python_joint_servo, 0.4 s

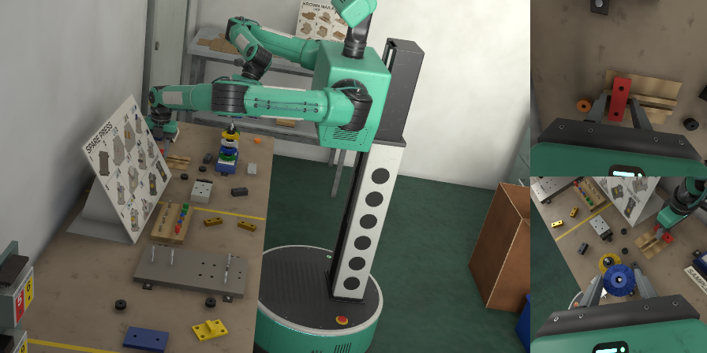R joints 93 28 -87 132 -111 68 51, 424 47 999, 29 50 -82, 86 -51 0, 58. L joints 95 20 -114 78 -81 69 -39, 670 94 826, 0 0 -100, -100 9 0, 44. Torso joints 577. Base. Camera 489 2007 1771, -9 -89 -46, -99 3 15
right.servo_j([1.624, 0.486, -1.511, 2.309, -1.939, 1.182, 0.882])
right.gripper.move(0.058)
left.servo_j([1.662, 0.349, -1.987, 1.367, -1.409, 1.213, -0.684])
left.gripper.move(0.044)
torso.move(0.577)
base.move(0.000, 0.000, 0.000)

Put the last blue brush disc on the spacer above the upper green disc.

right.servo_j([1.581, 0.486, -1.541, 2.308, -1.998, 1.166, 0.874])
right.gripper.move(0.048)
